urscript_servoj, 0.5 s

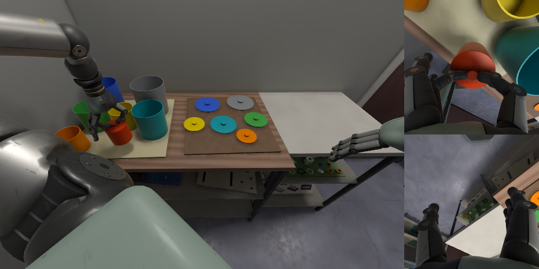R joints 135 19 -124 94 -71 41 68, 545 -127 235, 0 0 -100, 0 100 0, 126, tips 0 -75 145, 23 74 147, 0 74 147, -23 74 147. L joints 31 131 -49 114 -65 28 -96, 243 619 149, 0 -1 -100, 99 -15 1, 15, tips 0 18 128, 23 -78 145, 0 -14 130, -23 -77 145. Torso joints 654. Base. Head 40 45. Camera 115 55 563, 54 45 -71, 64 -77 0
servoj([2.3597, 0.3384, -2.1633, 1.6361, -1.2451, 0.7133, 1.1923]) # right
rq_move(0) # right
set_thumb([0.000, -0.075, 0.145]) # right
set_index([0.023, 0.074, 0.147]) # right
set_middle([0.000, 0.074, 0.147]) # right
set_ring([-0.023, 0.074, 0.147]) # right
servoj([0.5408, 2.2932, -0.8555, 1.9871, -1.1401, 0.4803, -1.6783]) # left
rq_move(225) # left
set_thumb([0.000, 0.018, 0.128]) # left
set_index([0.023, -0.078, 0.145]) # left
set_middle([0.000, -0.014, 0.130]) # left
set_ring([-0.023, -0.077, 0.145]) # left
set_torso([0.654])
set_base([0.000, 0.000, 0.0000])
set_head([0.6995, 0.7868])

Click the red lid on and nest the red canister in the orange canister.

servoj([2.3588, 0.3395, -2.1636, 1.6370, -1.2443, 0.7118, 1.1925]) # right
servoj([0.5688, 2.3208, -0.8996, 1.8822, -1.1936, 0.5263, -1.4615]) # left
rq_move(255) # left
set_thumb([0.000, 0.005, 0.121]) # left
set_middle([0.000, 0.007, 0.116]) # left
set_base([0.000, 0.000, -0.0001])
set_head([0.6965, 0.7873])
